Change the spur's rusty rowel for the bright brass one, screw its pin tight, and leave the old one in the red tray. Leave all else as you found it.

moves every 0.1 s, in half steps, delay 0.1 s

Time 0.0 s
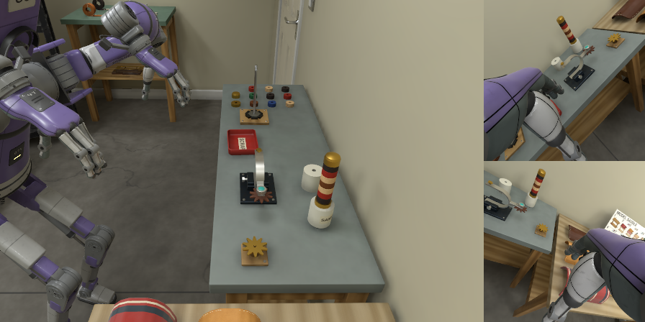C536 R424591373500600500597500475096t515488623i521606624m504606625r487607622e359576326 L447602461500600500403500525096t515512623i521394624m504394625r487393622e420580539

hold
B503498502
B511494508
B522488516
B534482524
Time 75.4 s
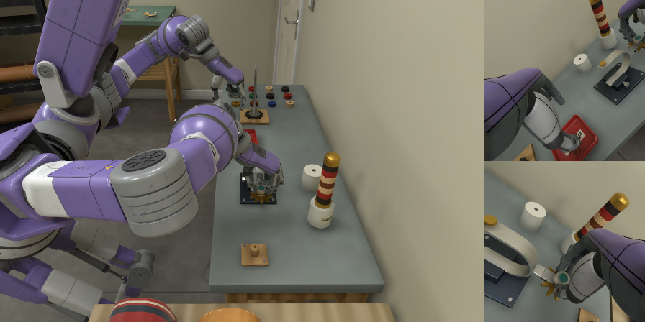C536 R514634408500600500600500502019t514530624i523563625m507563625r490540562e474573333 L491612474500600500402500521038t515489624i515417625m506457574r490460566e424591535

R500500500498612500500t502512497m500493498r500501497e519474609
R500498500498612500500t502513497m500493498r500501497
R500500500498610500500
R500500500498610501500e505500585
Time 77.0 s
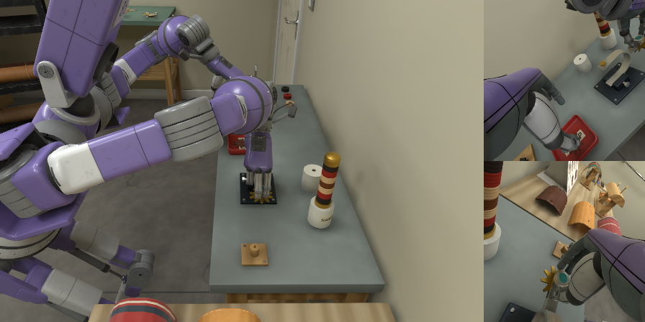C536 R514634408500600500498500400029t514525624i524568625m506569625r490540561e480572370 L491612475500600500402500521038t515489624i515417625m506457574r490460566e424591535

R500500500500412500500r500500503e489468452
R498498500500394498500r500500502
R498498500500392500500
R500500500500390500500
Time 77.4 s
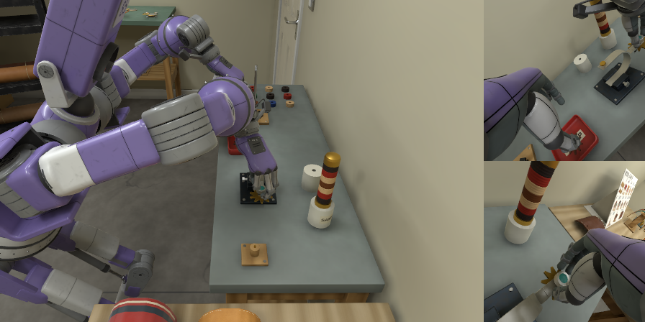C536 R514634408500600500549500413029t515525624i524568625m506569625r490540565e478567361 L491612475500600500402500521038t515489624i515417625m506457574r490460566e424591535

R502500500500392500500e480494409
R500500500500390500500
R498500500500392500500
R500500500500390500500e472526401
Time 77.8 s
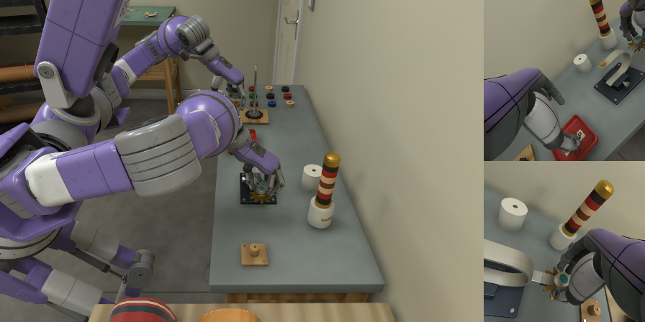C536 R514634408500600500599500486029t515525624i524568625m506569625r490540566e475566342 L491612475500600500402500521038t515489624i515417625m506457574r490460566e424591535

R500500498500392500500
R500500498502402500500
R502500499502408500500i500499500
R504500499502434500500t500505500i500495500m500495500
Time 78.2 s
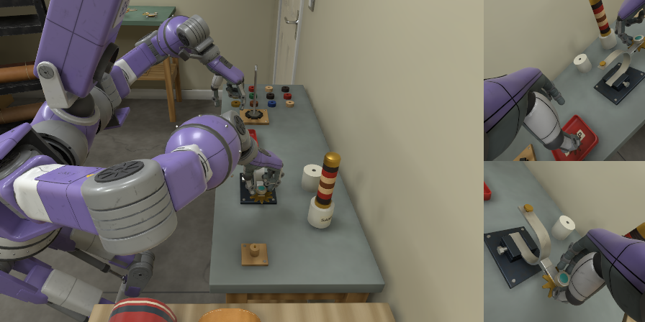C536 R514634408501600499581500558029t515525624i524568625m506569625r490540566e469572325 L491612475500600500402500521038t515489624i515417625m506457574r490460566e424591535

hold
Rt500505500i500495500m500495500
Rt500501500i499499500m500500499
R500500500500524502500t501505498i499498499m500499499r500500499e503498505
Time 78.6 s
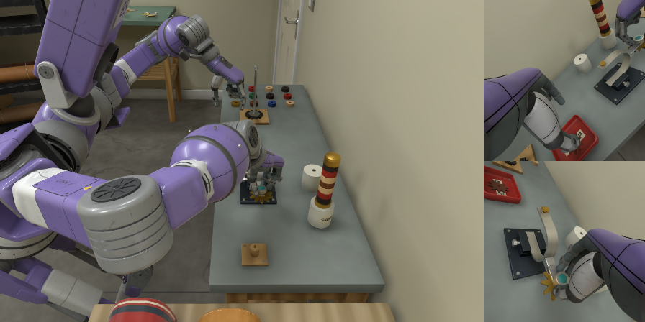C536 R514634408501600500567499574021t515528625i524563626m506564625r490540566e468576321 L491612475500600500402500521038t515489624i515417625m506457574r490460566e424591535

R500502500500558502500t501510497i499496499m500497499r500500497e513510513
R500500502500582500500t501510497i499495498
R501500502500598500500t502510497i499495498m500497499r500500497
R501500502500606500500i499495498m500496498r500500497
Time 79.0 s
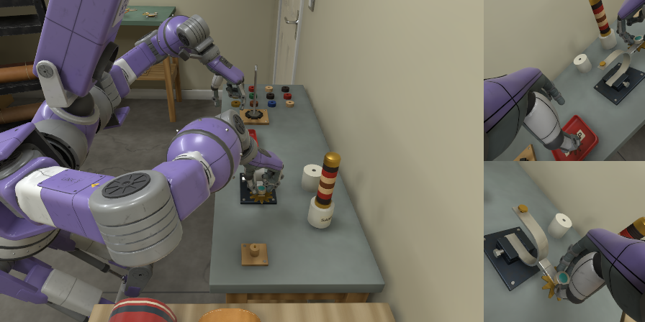C536 R514634408500600500593500537018t514530624i523563625m506564625r490540563e471576324 L491612474500600500402500521038t515489624i515417625m506457574r490460566e424591535

R502500500498610500500t503511498i499494499
R502498500498612500500r500500497
R500498500498610500500t503512497e522478608
R500500500498612500500r500501497
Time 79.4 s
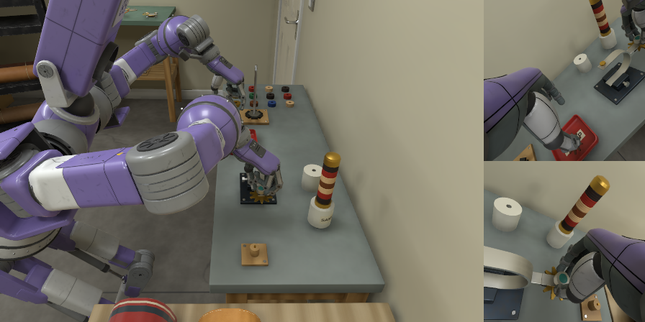C536 R514634408500600501591501460018t514530624i523562625m506563624r490540559e477572342 L491612475500600500402500521038t515489624i515417625m506457574r490460566e424591535

R500500500498614500500e514500598
R500500500498612500500e506496590
R500500500498612500500t503511497r500501499e499494584
R500500500500600500500t502508498i500496498m500497499e500502570
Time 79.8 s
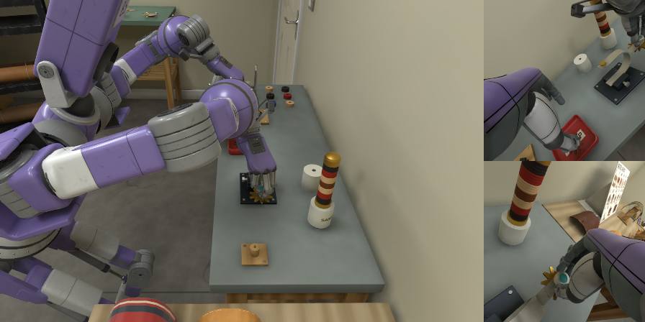C536 R514634408500600500542500409018t514530624i523562625m507563624r490541557e480570362 L491612475500600500402500521038t515489624i515417625m506457574r490460566e424591535

R500500500500560500500t500502500i500499500m500499500
Rt500499500i500501500m500501500r500499501
Rt500499500m500501500
Rt500498500i499502500m500502500
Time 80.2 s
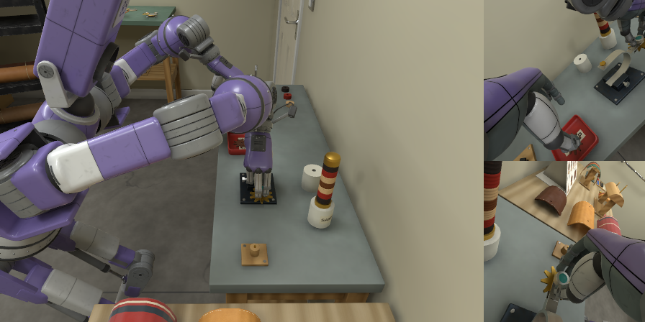C536 R514634408501600500496500400021t514528624i524564625m507564624r490541557e480571371 L491612474500600500402500521038t515489624i515417625m506457574r490460566e424591535

Rt500498500i500503500m500503500
Rt501497500i500503500
Rt501498500i500504500m500501500r500500502
Rm500501501r500499505
R500498500500496500500r500499506
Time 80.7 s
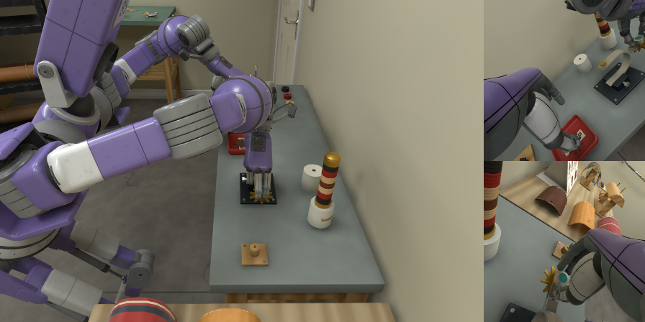C536 R514634408501600500496500400027t514525624i523567625m507567624r490541558e480571371 L491612475500600500402500521038t515489624i515417625m506457574r490460566e424591535

R502498500500462500500m500501501r500500505e493480486
R502500500500420500500r500500503
R498500500500396500500r500500502
R498498500500392500500
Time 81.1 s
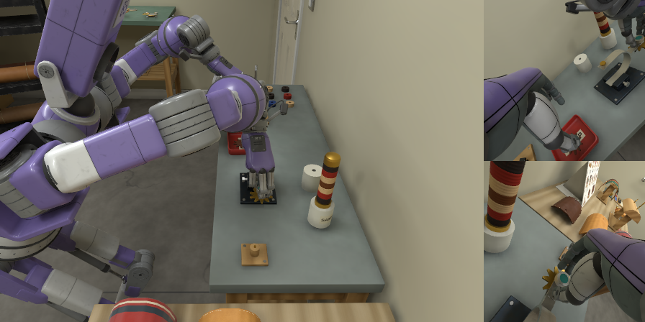C536 R515634408500600500525500403028t514525624i523569626m507568625r490540564e479567367 L491612475500600500402500521038t515489624i515417625m506457574r490460566e424591535

R500498500500392500500r500500501
R500500500500392500500e482490411
R500500500500394500500
R498500500500390500500
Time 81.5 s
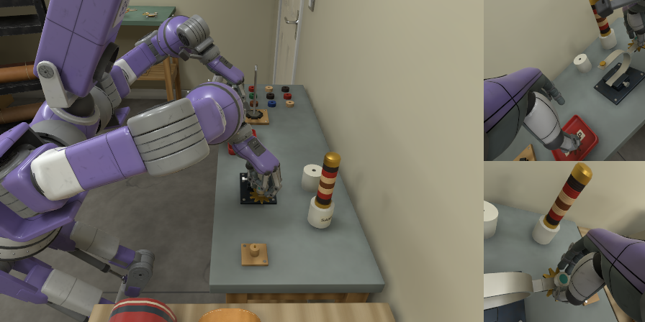C536 R515634408500600500588500452029t514525624i523569626m507568625r490540566e476564350 L491612475500600500402500521038t515489624i515417625m506457574r490460566e424591535

R499502498500390502500
R500502498500392502500e472530409
R502500499500400500500
R502500499502410500500
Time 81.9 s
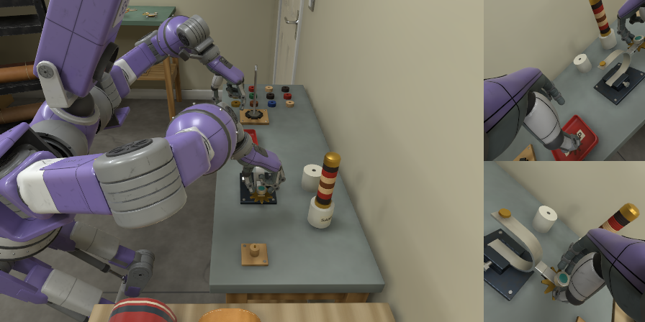C536 R514634408500600499595500530029t514525624i523569626m507568625r490540566e470568329 L491612474500600500402500521038t515489624i515417625m506457574r490460566e424591535

R502500499502426500500t501504500i500496500m500496500
R504500499502460500500t501505500i500495500m500494500
R502500500i500494500
Rt500501500i500499500m500499500
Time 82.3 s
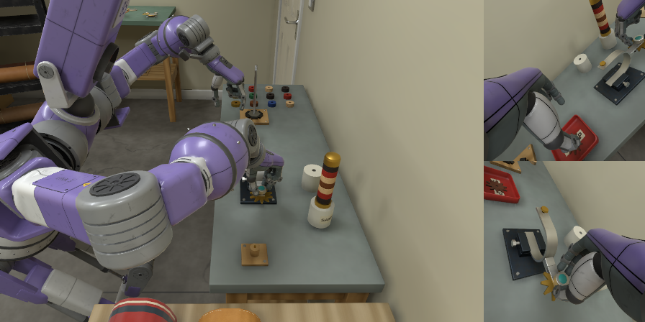C536 R514634408501600500568499574023t515528624i523566626m507565626r490540566e468574322 L491612474500600500402500521038t515489624i515417625m506457574r490460566e424591535

R500502500500512500500t500505499i500499499m499499499r500500499
R500502500500544502500t501510497i500497498m499496498r500500497e508506508
R500502500500574502500t501512496i500496498e518510521
R500500502500594500500i499496499m500496498r500500497
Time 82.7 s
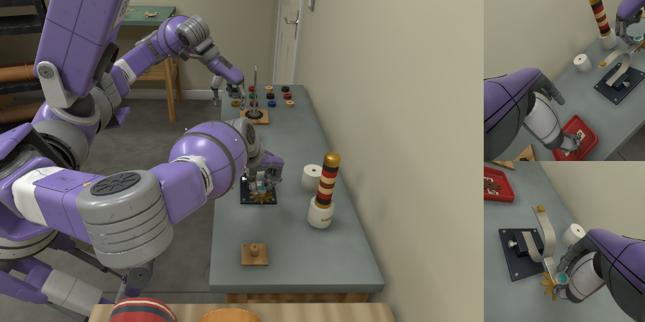C536 R514634408500600500577500564019t515529624i523563625m506563625r490540565e469575322 L491612474500600500402500521038t515489624i515417625m506457574r490460566e424591535

R501500502500604498500t502511497i499495499m500494498r500500497
R501500502500608498500
R501498502500612500500r500500497
R501498502500614500500m500495498e526476609
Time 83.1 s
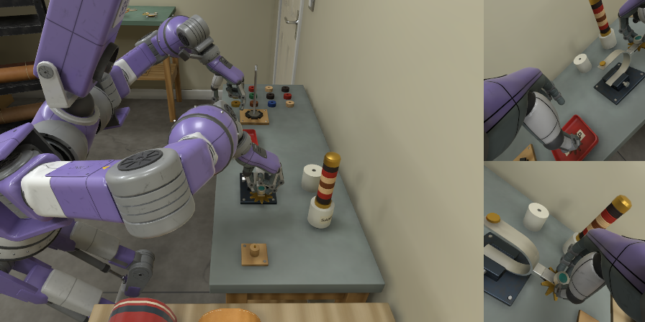C536 R514634408500600501600500497018t514530624i523563625m506562625r490540561e475572335 L491612474500600500402500521038t515489624i515417625m506457574r490460566e424591535

R501500502498614500500r500501497e518478607
R502500500498612500500
R502498500498612500500
R500500500498614500500t504511497r500501499e505504585
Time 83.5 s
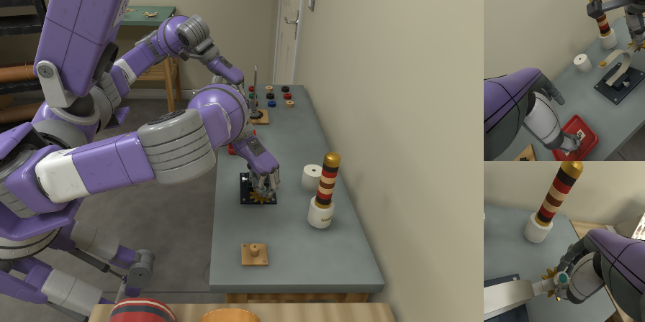C536 R514634408500600501567500425018t514530624i523562625m506562625r490541557e479569355 L491612475500600500402500521038t515489624i515417625m506457574r490460566e424591535

R500500500500610500500t504510498e500500578
R500498502500580500500t501505499i500498499m500498499
R502498500500534500500t499500500i500501500m500501500r500499501e498500524
Rt499499500m500501500
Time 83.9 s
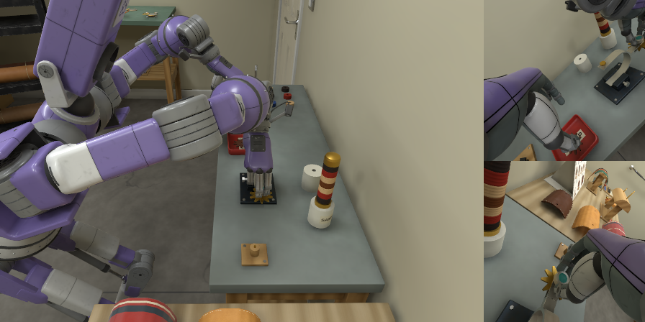C536 R514634408500600500504500400018t514530624i524563625m506562625r490542557e480571370 L491612475500600500402500521038t515489624i515417625m506457574r490460566e424591535

Rt500498500i500502500m500501500
Rt501498500i500502500m500502500
Rt500497500i500502500m500502500
Rt500499500
Rt501499500i500502500m500503500r500500503
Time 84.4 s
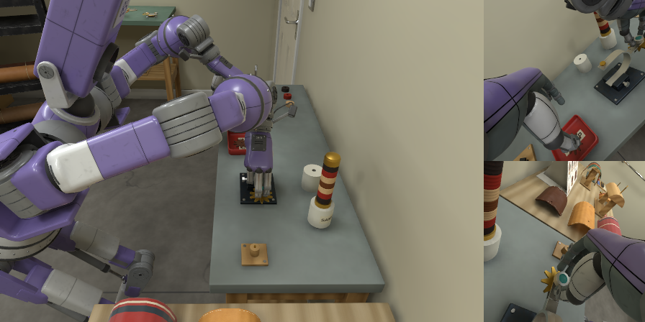C536 R515634408501600500496500400025t513526624i524566625m506566625r490541558e479570371 L491612475500600500402500521038t515489624i515417625m506457574r490460566e424591535

R498502501500496500500t501499500r500499505
R498502501500466500500i500502500r500499506
R500500500500424500500r500500505
R500498498500398500500
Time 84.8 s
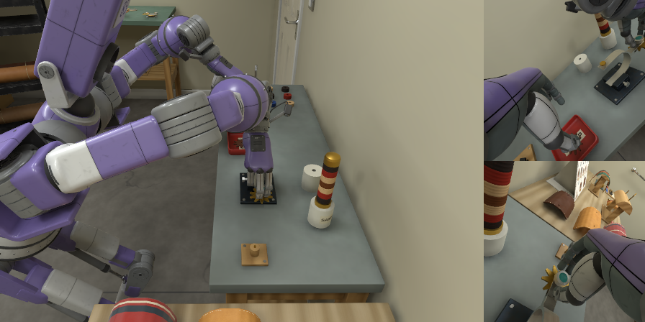C536 R514634408500600500506500400028t514526624i524568625m506568625r490540562e479569370 L491612475500600500402500521038t515489624i515417625m506457574r490460566e424591535

R500498500500392500500
R500500500500390500500r500500501e484478420
R500500500500392500500
R498500500500390500500
